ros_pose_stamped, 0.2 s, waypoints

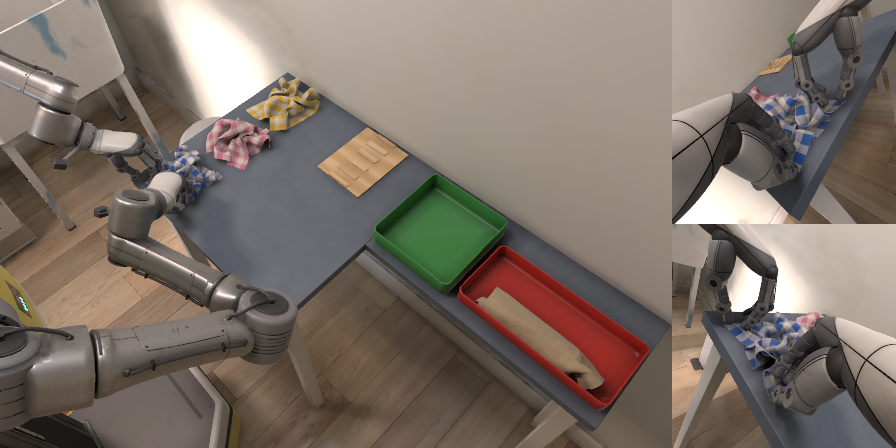R 464 116 22, 12 18 -98, 81 56 20, 10, tips 16 37 134, 25 64 135, 6 64 136, -11 64 131. L 463 240 22, 13 -18 -98, -82 54 -20, 10, tips 16 -37 134, 25 -64 135, 6 -64 135, -11 -64 131. Base. Camera 293 -709 968, 34 45 -83, 73 -68 -7
right_pose: {position: {x: 0.4636, y: 0.1162, z: 0.0220}, orientation: {x: 0.458, y: 0.882, z: 0.108, w: 0.012}}
right_gripper: {position: 0.0102}
right_thumb: {thumb_x: 0.0164, thumb_y: 0.0375, thumb_z: 0.1341}
right_index: {index_x: 0.0246, index_y: 0.0636, index_z: 0.1353}
right_middle: {middle_x: 0.0065, middle_y: 0.0642, middle_z: 0.1357}
right_ring: {ring_x: -0.0110, ring_y: 0.0640, ring_z: 0.1315}
left_pose: {position: {x: 0.4629, y: 0.2402, z: 0.0222}, orientation: {x: -0.468, y: 0.877, z: -0.110, w: 0.013}}
left_gripper: {position: 0.0102}
left_thumb: {thumb_x: 0.0164, thumb_y: -0.0374, thumb_z: 0.1344}
left_index: {index_x: 0.0248, index_y: -0.0637, index_z: 0.1351}
left_middle: {middle_x: 0.0064, middle_y: -0.0639, middle_z: 0.1353}
left_ring: {ring_x: -0.0111, ring_y: -0.0640, ring_z: 0.1313}
base: {forward: 0.0000, left: 0.0000, turn_left: 0.000}

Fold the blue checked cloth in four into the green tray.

right_pose: {position: {x: 0.4659, y: 0.1176, z: 0.0201}, orientation: {x: 0.458, y: 0.882, z: 0.108, w: 0.013}}
right_gripper: {position: 0.0104}
right_thumb: {thumb_x: 0.0160, thumb_y: 0.0373, thumb_z: 0.1341}
right_index: {index_x: 0.0245, index_y: 0.0632, index_z: 0.1354}
left_pose: {position: {x: 0.4654, y: 0.2394, z: 0.0193}, orientation: {x: -0.469, y: 0.876, z: -0.110, w: 0.014}}
left_gripper: {position: 0.0105}
left_thumb: {thumb_x: 0.0163, thumb_y: -0.0367, thumb_z: 0.1339}
left_index: {index_x: 0.0248, index_y: -0.0639, index_z: 0.1352}
left_middle: {middle_x: 0.0064, middle_y: -0.0638, middle_z: 0.1355}
left_ring: {ring_x: -0.0111, ring_y: -0.0639, ring_z: 0.1313}
base: {forward: 0.0000, left: -0.0002, turn_left: 0.000}
